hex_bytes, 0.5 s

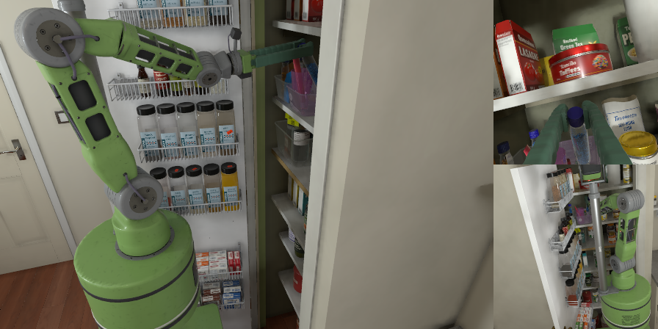R 172 147 1033, 93 -11 36, 37 10 -92, 25. Camera 889, -1 47 88, 100 3 0

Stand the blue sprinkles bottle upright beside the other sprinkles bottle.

761732A988A37FE972FFF
